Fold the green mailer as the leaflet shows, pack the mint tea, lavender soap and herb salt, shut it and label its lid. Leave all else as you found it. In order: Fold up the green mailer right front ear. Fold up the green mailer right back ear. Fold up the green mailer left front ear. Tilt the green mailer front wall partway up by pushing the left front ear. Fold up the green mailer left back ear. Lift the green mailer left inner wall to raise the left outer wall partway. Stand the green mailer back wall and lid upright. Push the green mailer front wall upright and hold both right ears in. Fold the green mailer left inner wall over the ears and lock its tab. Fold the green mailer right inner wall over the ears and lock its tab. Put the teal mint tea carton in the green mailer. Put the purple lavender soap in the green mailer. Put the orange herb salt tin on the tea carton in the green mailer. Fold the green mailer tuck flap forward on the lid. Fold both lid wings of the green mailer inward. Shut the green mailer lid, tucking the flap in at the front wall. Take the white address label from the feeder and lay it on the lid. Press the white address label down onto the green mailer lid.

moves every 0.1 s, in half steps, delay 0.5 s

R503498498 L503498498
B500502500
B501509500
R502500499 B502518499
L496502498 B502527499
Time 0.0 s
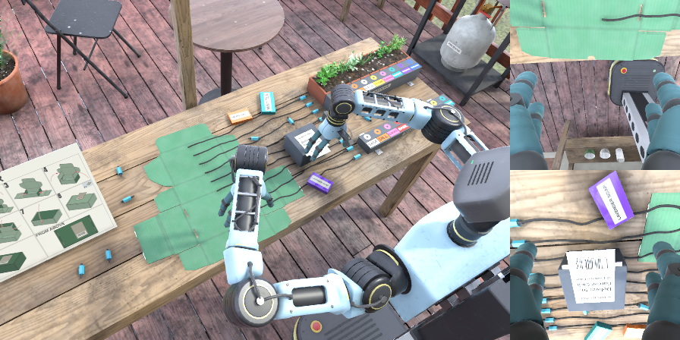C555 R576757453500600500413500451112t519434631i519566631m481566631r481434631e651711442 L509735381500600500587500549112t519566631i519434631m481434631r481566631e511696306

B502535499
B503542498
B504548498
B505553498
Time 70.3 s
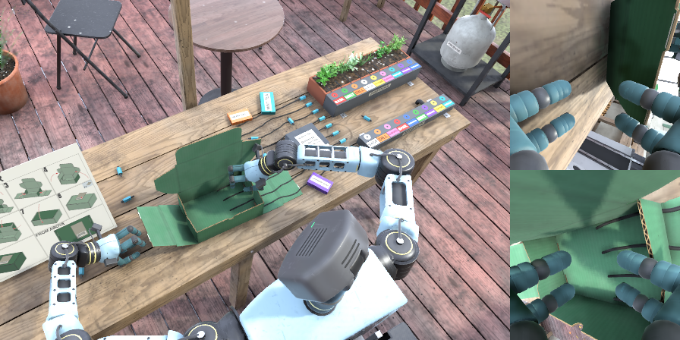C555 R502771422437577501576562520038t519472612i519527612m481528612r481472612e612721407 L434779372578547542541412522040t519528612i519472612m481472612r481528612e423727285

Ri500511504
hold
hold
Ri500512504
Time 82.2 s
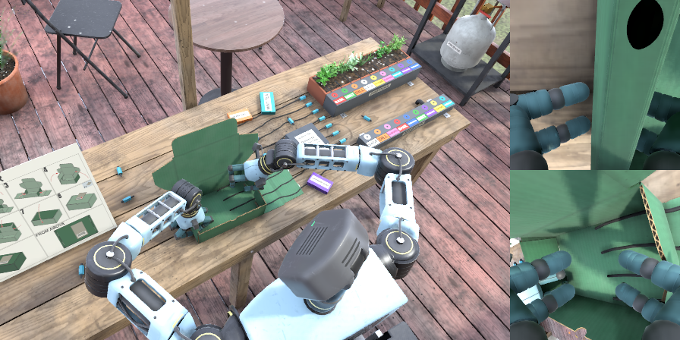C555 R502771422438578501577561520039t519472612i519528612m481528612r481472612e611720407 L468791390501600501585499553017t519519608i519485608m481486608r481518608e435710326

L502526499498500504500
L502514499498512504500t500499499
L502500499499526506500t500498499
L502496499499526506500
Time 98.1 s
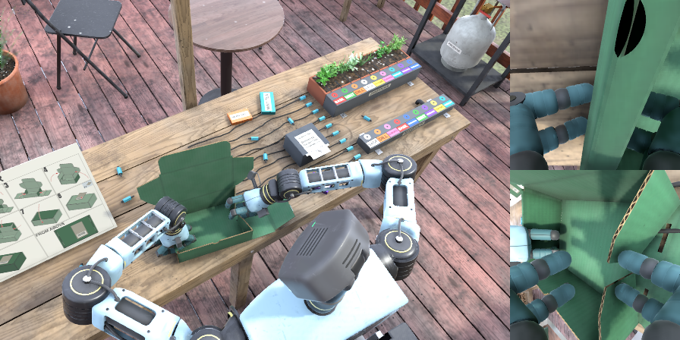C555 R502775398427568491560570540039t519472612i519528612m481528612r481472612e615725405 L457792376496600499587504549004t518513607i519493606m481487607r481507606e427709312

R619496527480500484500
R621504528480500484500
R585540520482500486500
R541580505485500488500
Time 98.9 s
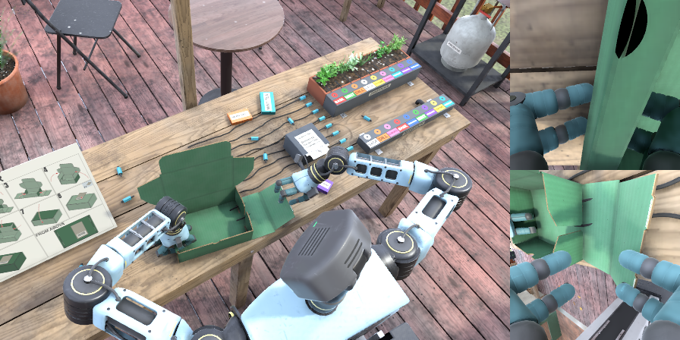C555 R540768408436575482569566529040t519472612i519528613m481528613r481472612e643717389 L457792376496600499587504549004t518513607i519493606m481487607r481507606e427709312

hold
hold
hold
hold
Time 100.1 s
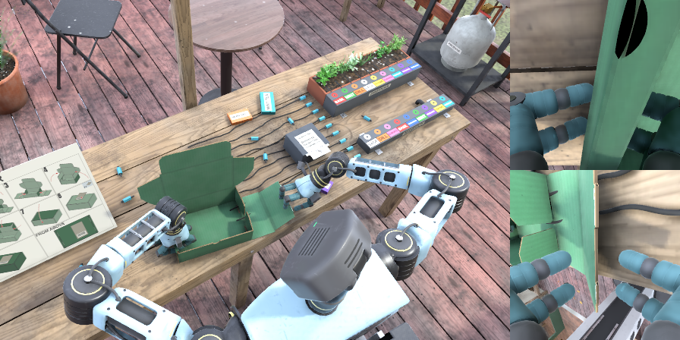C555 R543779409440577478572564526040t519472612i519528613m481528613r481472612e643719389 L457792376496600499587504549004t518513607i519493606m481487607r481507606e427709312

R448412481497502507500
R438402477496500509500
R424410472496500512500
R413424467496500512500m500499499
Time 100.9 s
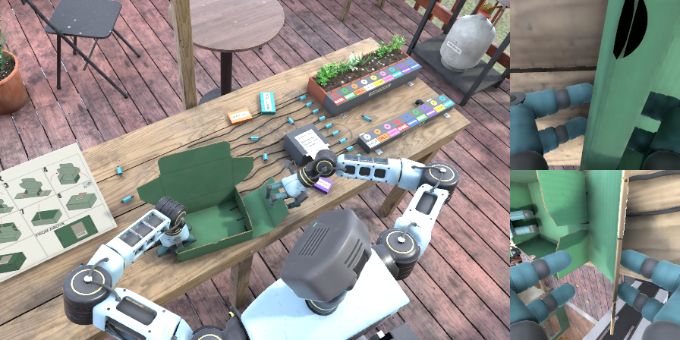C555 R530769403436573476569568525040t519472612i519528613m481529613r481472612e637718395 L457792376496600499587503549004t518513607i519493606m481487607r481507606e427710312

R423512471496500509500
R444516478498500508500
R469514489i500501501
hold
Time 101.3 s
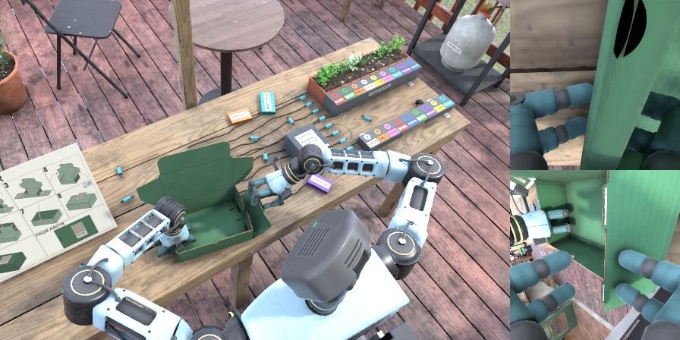C555 R514758398432569474564573524039t519472612i519528612m481528612r481472612e627717401 L457792376497600500587503549004t518513607i519493606m481487607r481507606e427710312

hold
hold
R497502499
hold
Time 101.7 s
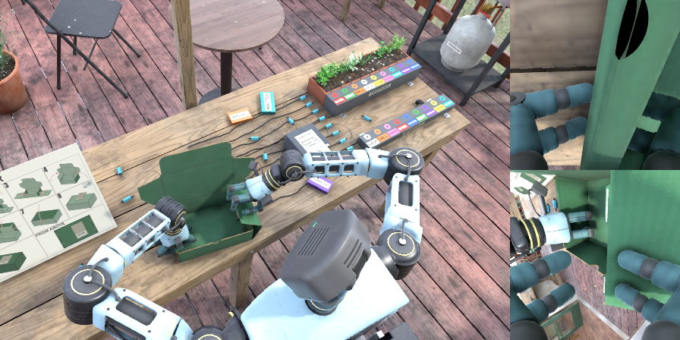C555 R500758392428564473560577522039t519472612i519527612m481527612r481472612e615718406 L457792376496600499587504549004t518513607i519493606m481487607r481507606e427710312

R513488506499500498500
R543462516500500496500
R570442525501500494500i500502501
R586432529503500493500
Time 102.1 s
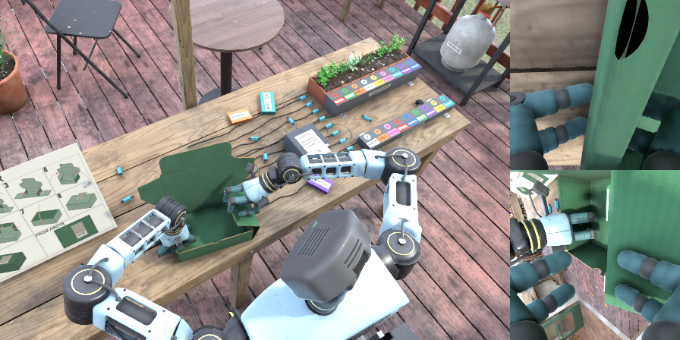C555 R498759392427563473559578522038t519472612i519527612m481527612r481472612e614719406 L457792376496600499587504549004t518513607i519493606m481487607r481507606e427710312

R596446532
R603474537500500500500
R605504540497500507500i500500499
R607526539496498509500i500499499
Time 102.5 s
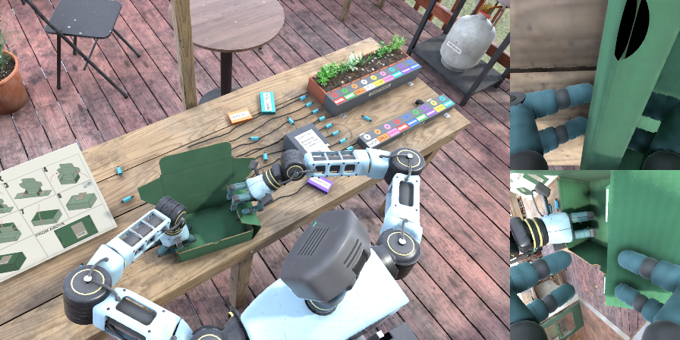C555 R502755393428564473560577522039t519472612i519528612m481527612r481472612e616718406 L457792376496600499587504549004t518513607i519493606m481487607r481507606e427710312

R602544538496498512500
R595562535493498516500
R581582532492500517500
R563596525491500520500
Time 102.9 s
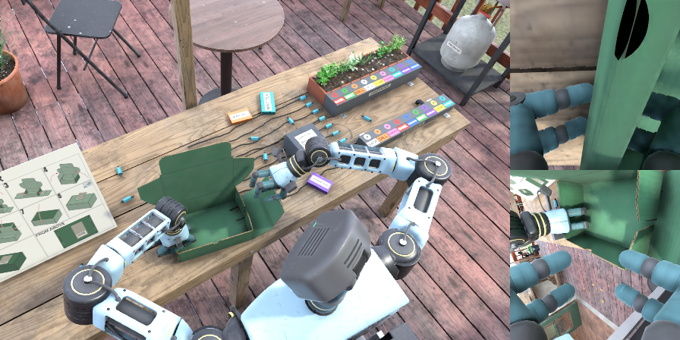C555 R519748399429565474561576522040t519472612i519529613m481527612r481472612e631715399 L457792376496600499587504549004t518513607i519493606m481487607r481507606e427710312

R536606515493500519500
R504614502495500515500
R466592488495500515500e470534528
R429550474493500519500e460534537
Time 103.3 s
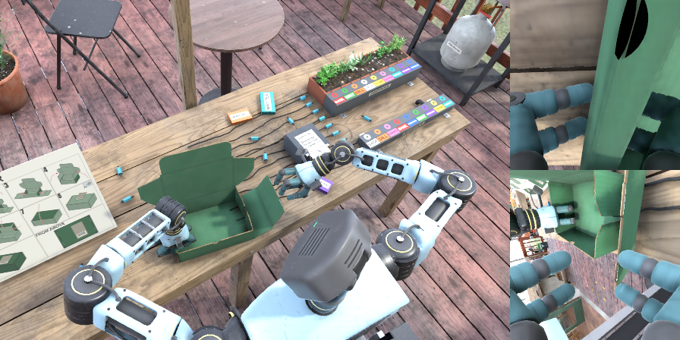C555 R537756405424558472554582520039t519472612i519528612m481527612r481472612e645716388 L457792376496600499587504549004t518513607i519493606m481487607r481507606e427710312

R405506465492500521500
R396478462492502521500
R396464462495502518500
R401458463496502512500
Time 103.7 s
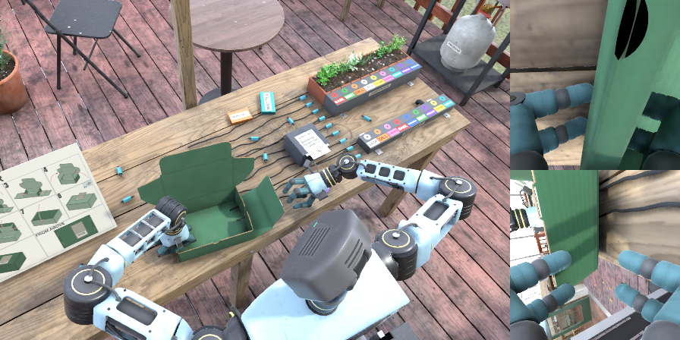C555 R542774408418547469545588516039t519472612i519528612m481527612r481472612e647720385 L457792376496600499587504549004t518513607i519493606m481487607r481507606e427710312

R410464466500500500500
R423476471507500484500
R439490474513500468500
R460500485518500453500e432404550
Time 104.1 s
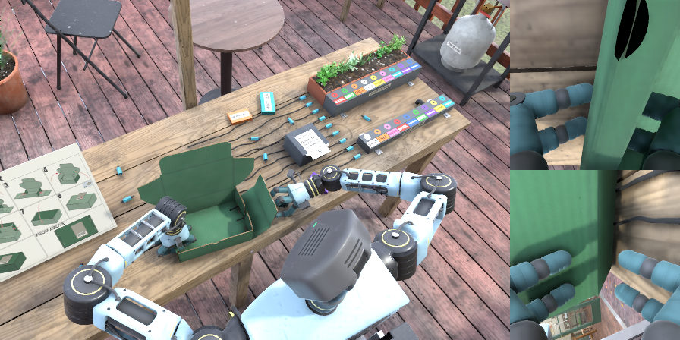C555 R527775402412535467533594512039t519472612i519528612m481527612r481472612e640726391 L457792376496600499587504549004t518513607i519493606m481487607r481507606e427710312

R476506492522500444500e423382543
R487512499523500438500e415370534
R491514501525502437500e398372522
R494516501523502436500
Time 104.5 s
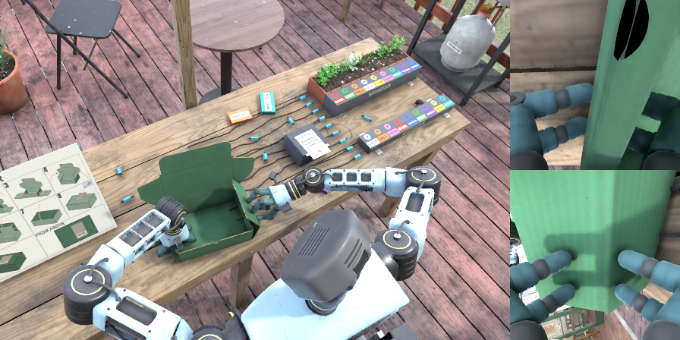C555 R512770396413538467535593513039t519472612i519528612m481527612r481472612e631727397 L457792376496600499587504549004t518513607i519493606m481487607r481507606e427710312

R494516501523502436500
R494518501523502436500
R493518500523500436500
R493520500525500437500
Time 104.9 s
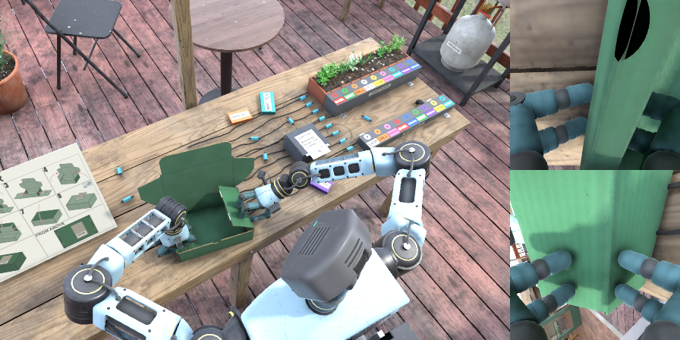C555 R508772394430566473562575523039t519472612i519528612m481527612r481472612e619710405 L457792376496600499587504549004t518513607i519493606m481487607r481507606e427709312

R493518497519500448500t500499501
R496512498512500466500
hold
hold
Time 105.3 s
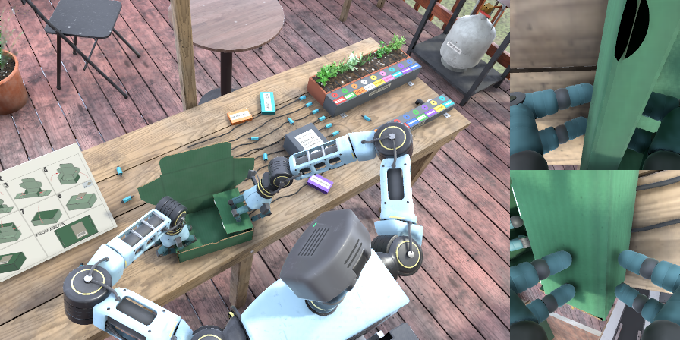C555 R508775395460590485585543531039t519473612i519528612m481527612r481472612e600692406 L457792376496600499587504549004t518513607i519493606m481487607r481507606e427710312

hold
R502520499505500485500i500497497m500497497
R503538498509500473500m500497498
R503548498508500476500m500497498
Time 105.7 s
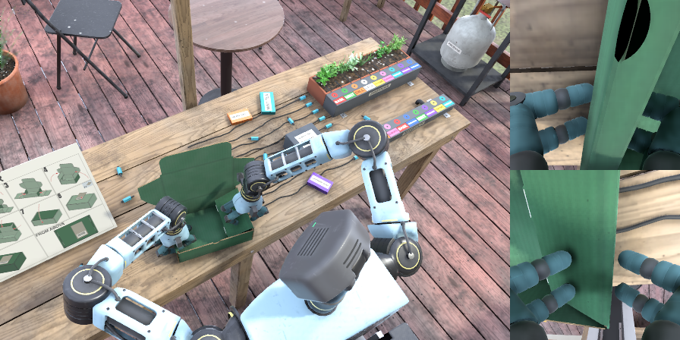C555 R508778395487599495593514534039t519472612i519528612m481527612r481472612e582685402 L457792376496600499587504549004t518513607i519493606m481487607r481507606e427709313

R501550497i500496499m500496499
R504544500i500495500m500496499
R506538501i500495500m500495500
R506526501i500495500m500495500
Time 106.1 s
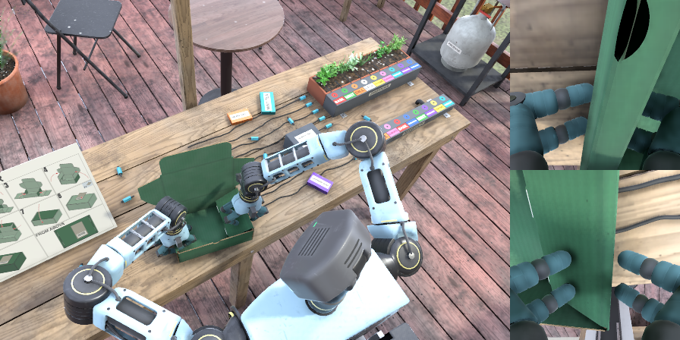C555 R508779395492600497593509535038t519472612i519526611m481526610r481472612e579685401 L457792376496600499587504549004t518513607i519493606m481487607r481507606e427710312

R504516502i500495500m500495500
R503508501i500495500m500497500e507512507
R503504501t500503499i500497498m500497498r500505498e510512508
R503502501t500509496i500491494m500491494r500513494e507512507
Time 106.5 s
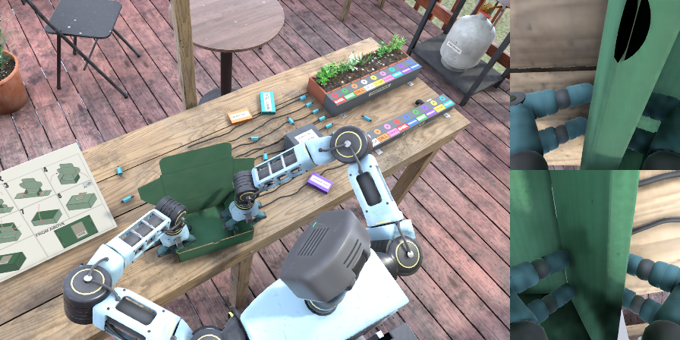C555 R509787395500600500594500535034t519472612i519522609m481522609r481472612e571688400 L457792376496600499587504549004t518513607i519493606m481487607r481507606e427709313

R503502501t500514493i500486489m500485489r500520489
Rt500513493i500486489m500485489r500519489
R503500501
R500500500t500505498i500490493m500489493r500512494
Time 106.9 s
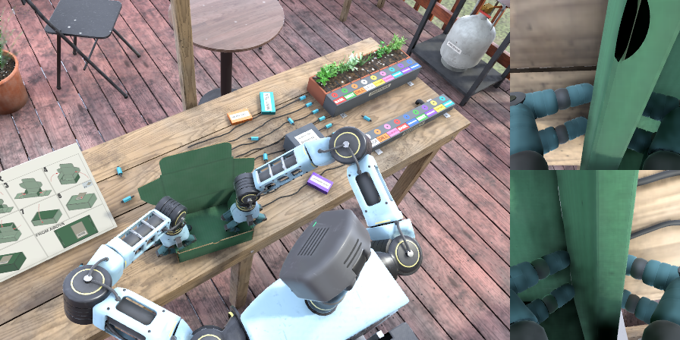C555 R510789395500600500594500535029t519472613i519517609m481518609r481472612e571690401 L457792376496600499587504549004t518513607i519493606m481487607r481507606e427709312

R497500499i500493496m500492496r500507497
Rm500494497
Ri500495497
hold
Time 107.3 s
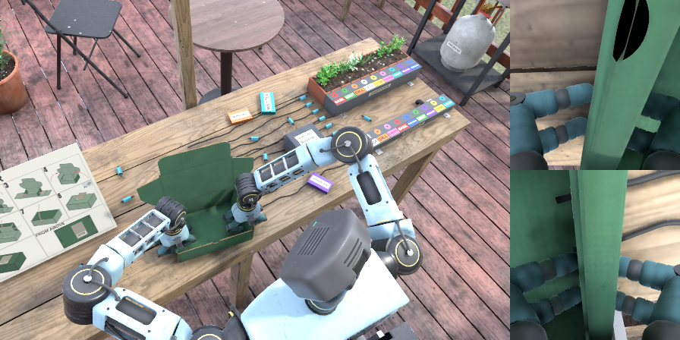C555 R511790396500600500594500534013t519482608i519511604m481511605r481483607e573691402 L457792376496600499587503549004t518513607i519493606m481487607r481507606e427709312

hold
R496496498497498507500
R497494499496498512500
R497494499495498510500r500506496
R497494499i500495497
R497496499t500508494i500485494m500485493r500513490
R497498499500500500500
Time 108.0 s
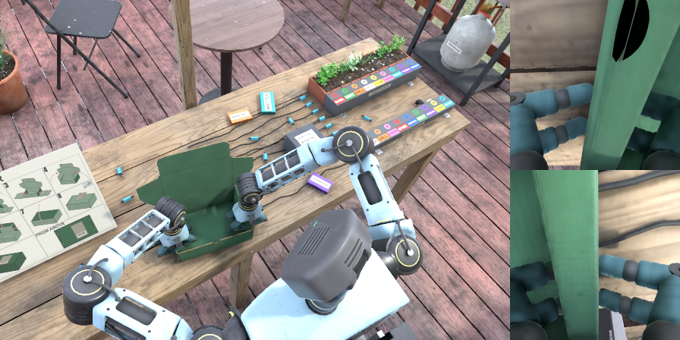C555 R511790396500600500594500534008t519485607i519509603m481509604r481486607e574691402 L457792376497600500587503549004t518513607i519493606m481487607r481507606e427709312

Rt500506495
Ri500487492r500514488
Ri500488492r500514488
R493500497500500500500t500506496i500489493m500489493r500512490
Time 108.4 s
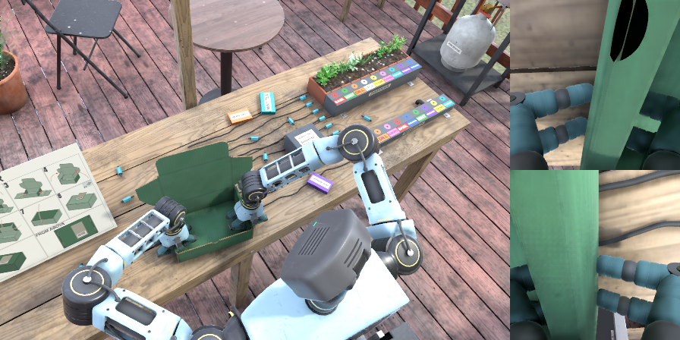C555 R511789396494600497593506535006t519485607i519507603m481507603r481487607e577691403 L457792376497600500587503549004t518513607i519493606m481487607r481507606e427709312

R488506496505508492500t500505497i500491494m500491494r500511491
R485512495509518485500t500504497i500492495m500491495r500510492
R488518496511526479500m500492495r500509493
R491520496511530479500t500504497i500493496m500491495r500507494
R491524496508526483500t500504497r500506495e461524491
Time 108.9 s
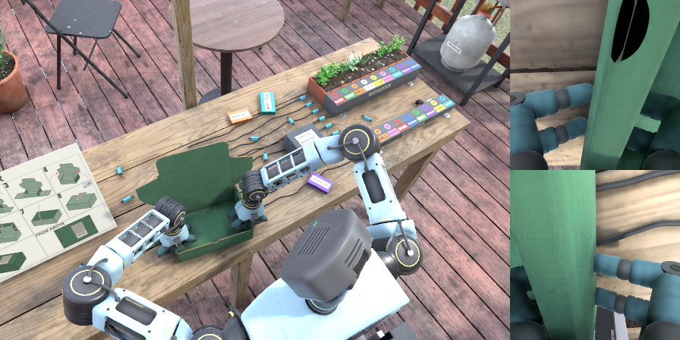C555 R512789396494600497594506535003t519485607i519504605m481505605r481486608e578691404 L457792376497600500587503549004t518513607i519493606m481487607r481507606e427710312

R492532495504518488500i500494497m500490496r500504497e473534498
R492532498t500504498e482532502
R492530498501506494500i500495498
hold
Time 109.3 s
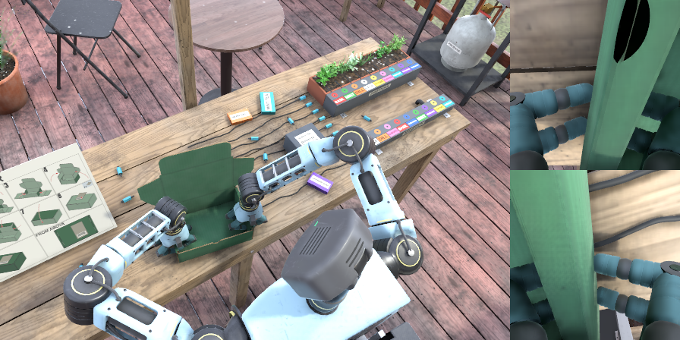C555 R512791396501600501596499527004t519484607i519504606m481507606r481487607e573691402 L457792376497600499587503549004t518513607i519492606m481487607r481507606e427710312

hold
Ri500496499
R491528496501504497500t500503499i500497499m500493497r500501499 Lt500497498i500505497m500505497r500496497
R489526497500504500500t500501500i500499500m500499499r500501500 L502522499t500499500i500501500m500501500r500499500
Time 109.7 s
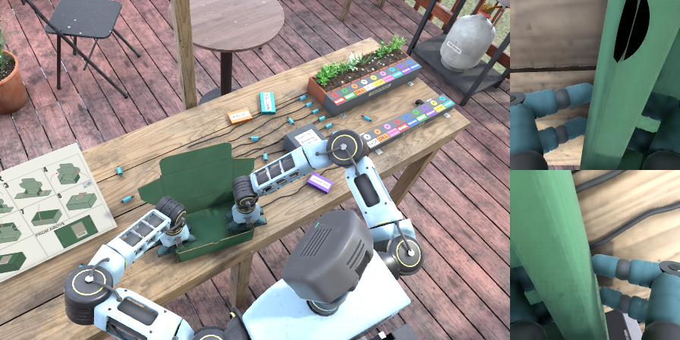C555 R512791396508600504598492517004t518483607i519503604m481510607r481489605e570694401 L457792376496600499587504549004t518513607i519492606m481487607r481507606e427710312

R489522497499504506500t500498500i500502500m500502500r500498500 L502520499t500502500i500498500m500498500r500502500
R488514496496500509500t500496500i500503500m500503500r500496500 L501514497t500504500i500497500m500497500r500504500
R488506496496498509500t500493502i500510501m500510500r500490501 L501508497t500509500i500489500m500493500r500512500
R491496496495496508500t500488508i500523506m500516504r500486506 L501502497501498497500t500513505i500480505m500485506r500518505
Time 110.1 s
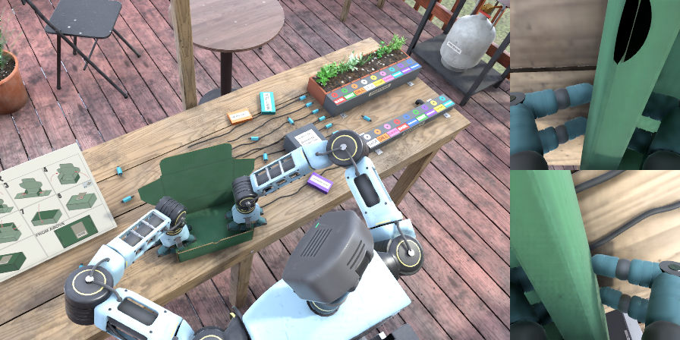C555 R512792396508600504598492517004t518483607i519503604m481510607r481489605e570694402 L457792376496600499587504549004t518513607i519492606m481487607r481507606e427710313

R493480497496496505500t500493504i500526506m500516504r500488506 L502486499501496494500m500487505
R495450496t500497502i500517505m500509503r500491505 L502460499502494496500i500490504m500493504
R500418496i500505502m500502501 L503432498501494497500r500505502
R504390495i500501501 L506406499
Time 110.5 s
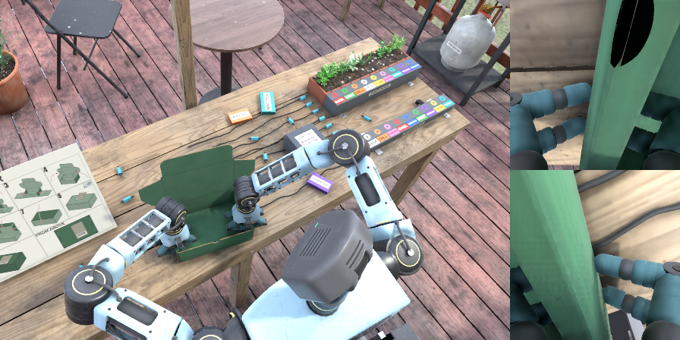C555 R511792396503600503599496516009t518481607i519507605m481514608r481488605e571694402 L457792376497600499587503549008t518515607i519490607m481484607r481509607e427710312

R519386493500502500500 L501394494500498500500
R551404484499506498500 L489394486e495460470
R584432483499512498500 L469404470e492466453
R612460494499518498500e606466492 L448426450
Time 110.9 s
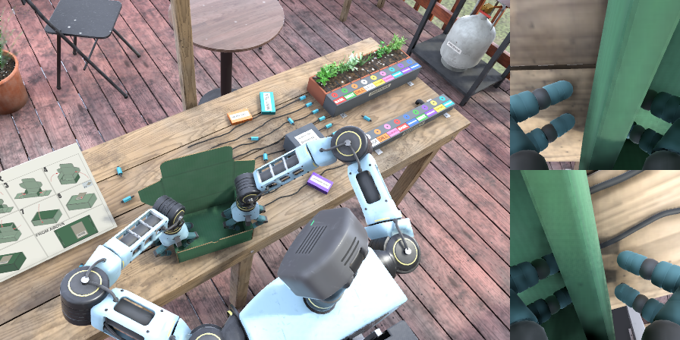C555 R509789396499600500598501518038t519472612i519527611m481527612r481475611e574692403 L457790376499600499586501551038t518527612i519473611m481472612r481525611e427709311

R623478512499522498500e618482492 L432444436
R622488537499524498500e626506494 L422454428
R616492557499522498500e629542499 L418458426
R607494577499522498500e625564500 L417460424
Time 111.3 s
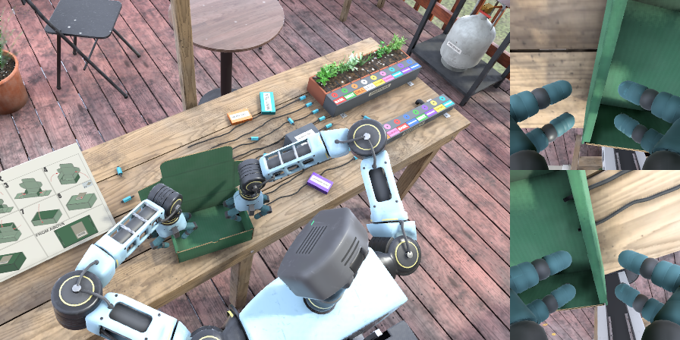C555 R512770395499600500599501517039t519473612i519528612m481527612r481473612e583683401 L456772375499600500585501552039t518527612i519472612m481472612r481527612e426703306

R598494592499522498500e607574497 L428464434
R583494606501520497500e578560493 L455478458
R569496615501518497500 L480490479
R556496623501516497500
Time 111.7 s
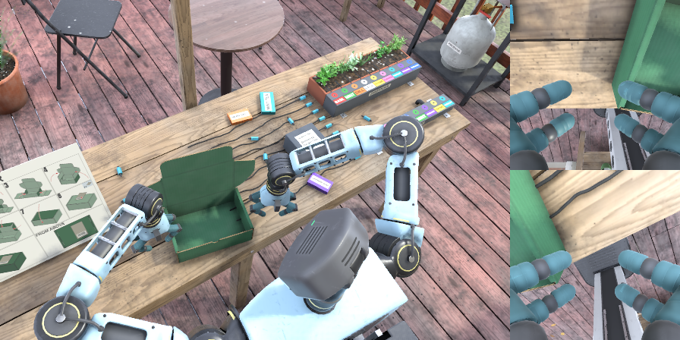C555 R532764396499600501600501506039t519473612i519528612m481527612r481473612e603679400 L446761365499600500585500552039t518527612i519472612m481472612r481527612e423701292

R541498611501514497500
R527498573
hold
hold
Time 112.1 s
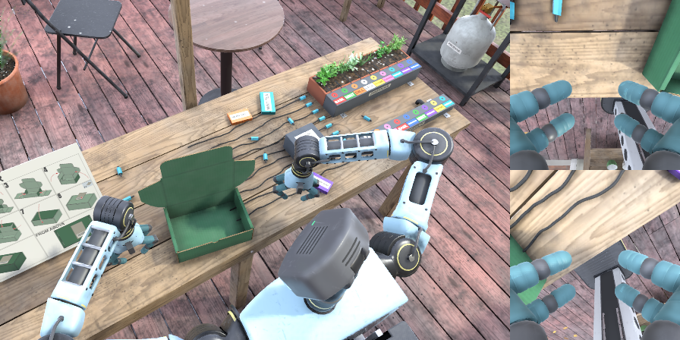C555 R549763411499600500600501493039t519473612i519528612m481527612r481473612e623690399 L434754354500600500585500552039t518527612i519472612m481472612r481527612e423703278

R503500501
hold
hold
hold
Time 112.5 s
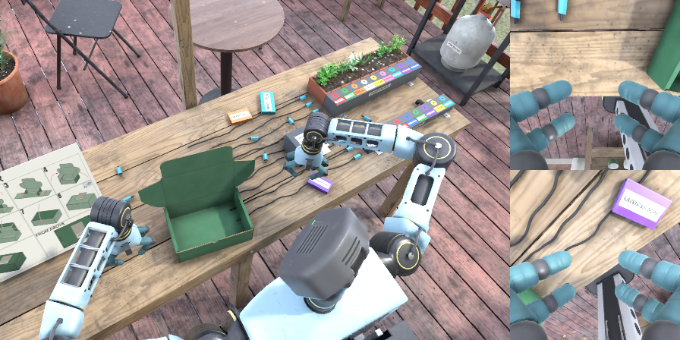C555 R556762430499600499599500485039t519473612i519528612m481527612r481473612e626694399 L433754354499600500585501552039t518527612i519472612m481472612r481527612e423703278

R503500498 L502500499
L503500501
hold
hold
hold
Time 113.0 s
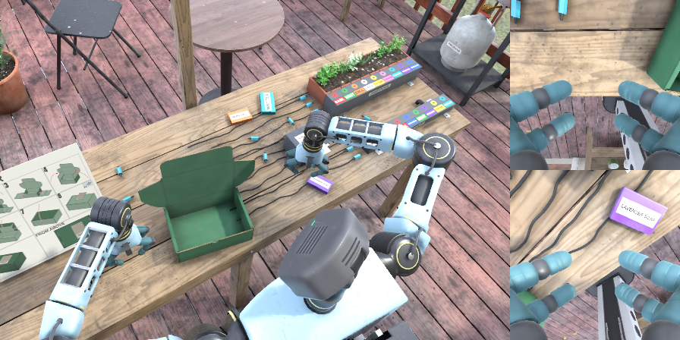C555 R557762431500600500599500484039t519473612i519528612m481527612r481473612e626694399 L433754354499600499585501552039t518527612i519472612m481472612r481527612e423703278

L501500497
Rt500496505i500503505m500504505r500496505
Rt500486514i500514514m500514514r500485514
Rt500473518i500528518m500528518r500472518
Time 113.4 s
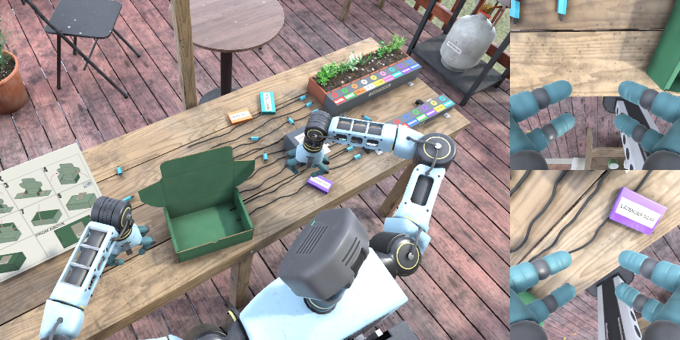C555 R557762431500600500599500484039t519473612i519528612m481527612r481473612e626694399 L433754354499600499585501552039t518527612i519472612m481472612r481527612e423703278

Rt500470514i500532515m500532515r500468515
Rt500476506i500522508m500522508r500479508
Rt500488501i500514501m500513502r500487502
Rt500495500m500507500r500493500
Ri500504499
Rt500499500
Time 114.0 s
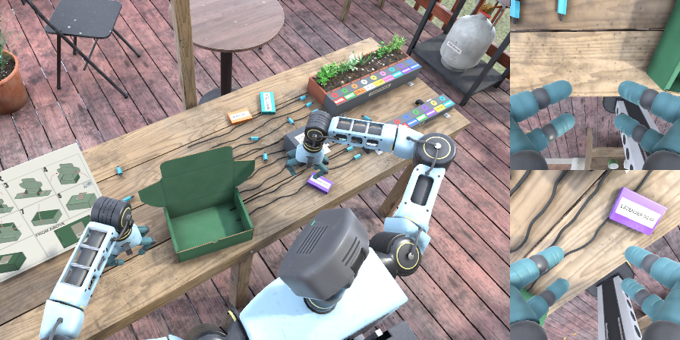C555 R557762431500600500599500484065t519458625i519540624m481540624r481460624e626694399 L433754354499600499585501552039t518527612i519472612m481472612r481527612e423703278

B501496505
B502489516
B504480529
B506471541
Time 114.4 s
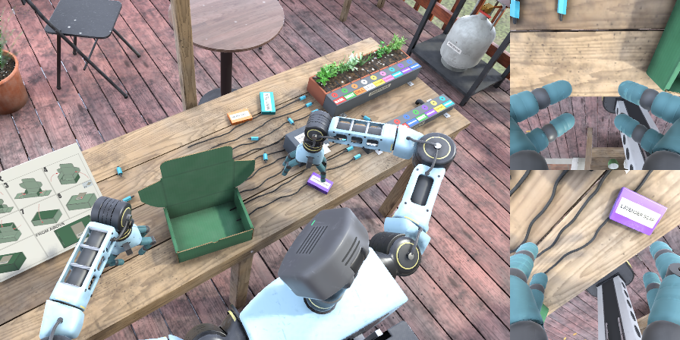C555 R557762431500600500599500484112t519434631i519564631m481565631r481435631e626694399 L433754354499600499585501552039t518527612i519472612m481472612r481527612e423703278

B509462551
B511456560
B512451568
B513448573
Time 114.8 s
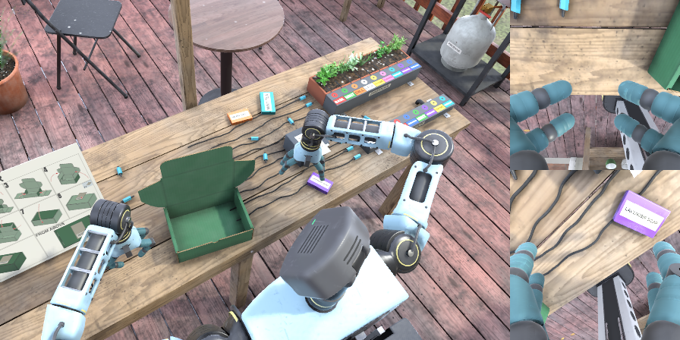C555 R555762433500600500599500487112t519434631i519566631m481566631r481434631e625694402 L433754351499600500584501555039t518527612i519472612m481472612r481527612e425703277

B514446576
B514446576
B513448574
B513451569
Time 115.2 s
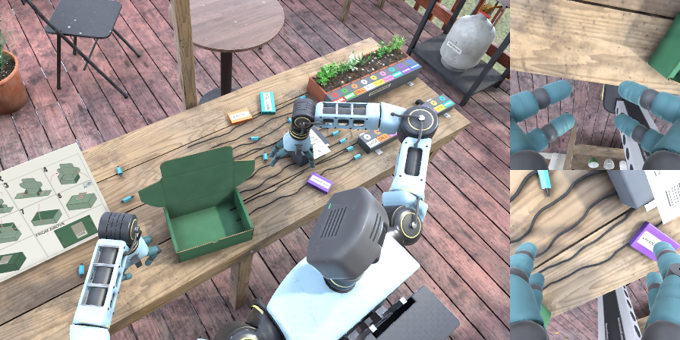C555 R546762444500600500600500504112t519434631i519566631m481566631r481434631e621694422 L439754344499600499574501567039t518527612i519472612m481472612r481527612e441703269

B511455563
B509461554
B507469544
B506477533
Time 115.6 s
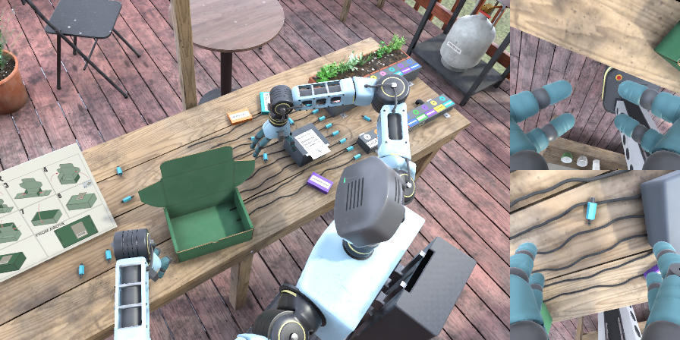C555 R530762456500600500596500526112t519434631i519566631m481566631r481434631e608694452 L449754334499600499556501583039t518527612i519472612m481472612r481527612e467703262

B503486520
B501494508
hold
hold
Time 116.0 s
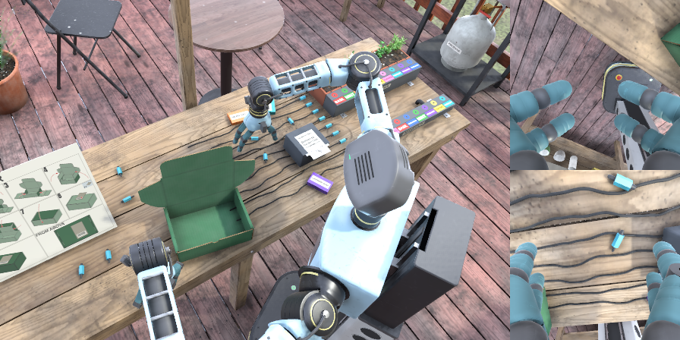C555 R516762463500600500590500543112t519434631i519566631m481566631r481434631e592694474 L458754329500600499541501591039t518527612i519472612m481472612r481527612e491703260

hold
hold
R504502507t500501500i500499500m500498500r500501500
R513506539500506500500t500512500i500487500m500488500r500512500
